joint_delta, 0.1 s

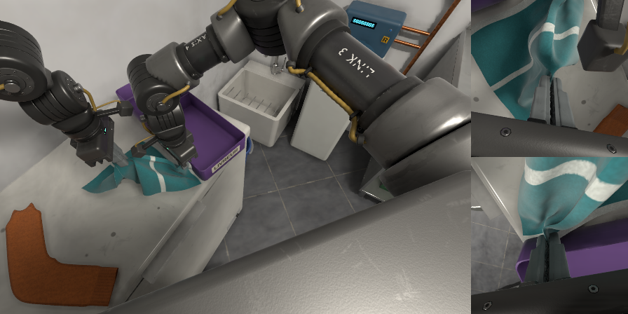R joints 96 -4 -118 89 -62 7 68, 484 2 927, 0 0 -100, 90 43 0, 2. L joints 102 25 -109 108 -66 8 78, 491 136 1009, -2 -14 -99, -100 9 1, 2. Torso joints 806. Base. Camera 116 -24 1488, 51 -18 -84, -34 -94 0

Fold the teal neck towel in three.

R505516504528497493509498 L514477510444508558383498 B500500500
